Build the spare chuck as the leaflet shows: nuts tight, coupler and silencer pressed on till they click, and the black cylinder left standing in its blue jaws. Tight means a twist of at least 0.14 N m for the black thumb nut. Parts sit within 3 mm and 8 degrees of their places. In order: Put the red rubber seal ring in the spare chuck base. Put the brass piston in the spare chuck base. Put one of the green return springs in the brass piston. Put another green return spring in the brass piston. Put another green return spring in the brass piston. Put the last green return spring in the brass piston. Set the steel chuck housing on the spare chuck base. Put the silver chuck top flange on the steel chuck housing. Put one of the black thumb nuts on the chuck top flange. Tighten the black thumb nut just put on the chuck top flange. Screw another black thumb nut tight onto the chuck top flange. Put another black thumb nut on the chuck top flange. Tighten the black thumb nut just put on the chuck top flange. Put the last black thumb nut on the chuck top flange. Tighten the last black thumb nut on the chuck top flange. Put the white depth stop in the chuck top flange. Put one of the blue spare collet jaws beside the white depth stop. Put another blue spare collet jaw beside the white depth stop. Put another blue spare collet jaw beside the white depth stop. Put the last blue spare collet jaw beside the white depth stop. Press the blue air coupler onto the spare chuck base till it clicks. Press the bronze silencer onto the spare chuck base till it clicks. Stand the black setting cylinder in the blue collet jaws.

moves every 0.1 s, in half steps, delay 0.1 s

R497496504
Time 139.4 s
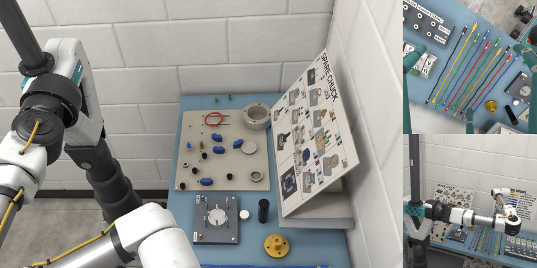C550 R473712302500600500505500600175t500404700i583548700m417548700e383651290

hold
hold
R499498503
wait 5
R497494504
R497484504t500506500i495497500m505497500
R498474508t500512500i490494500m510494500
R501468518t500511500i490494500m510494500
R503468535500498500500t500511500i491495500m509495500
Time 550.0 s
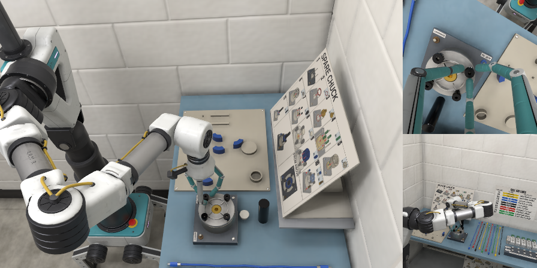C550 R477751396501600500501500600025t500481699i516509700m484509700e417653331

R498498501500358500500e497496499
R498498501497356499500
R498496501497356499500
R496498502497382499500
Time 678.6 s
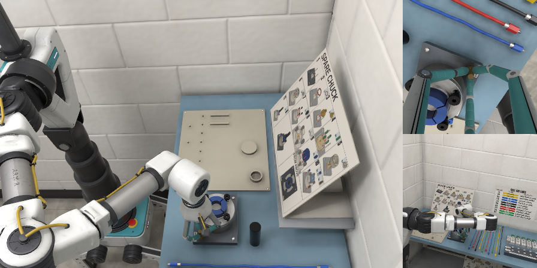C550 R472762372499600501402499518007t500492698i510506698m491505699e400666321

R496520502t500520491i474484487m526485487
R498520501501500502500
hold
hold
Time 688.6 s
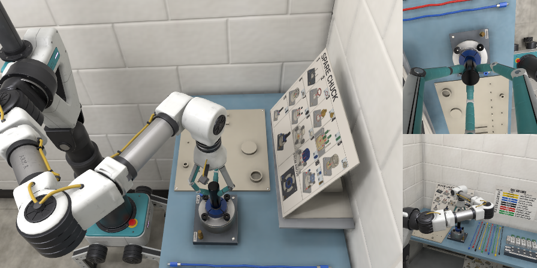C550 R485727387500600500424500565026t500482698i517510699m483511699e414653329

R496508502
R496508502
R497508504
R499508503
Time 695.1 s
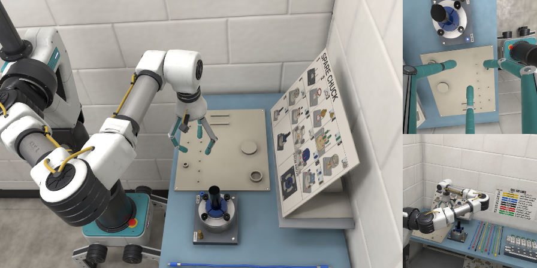C550 R474715418500600501424499565059t500464700i531518699m469518700e426645340

hold
hold
hold
hold
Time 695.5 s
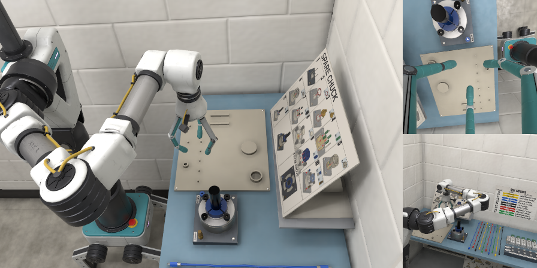C550 R474715418500600501424499565059t500464700i531518699m469518700e426645340

done
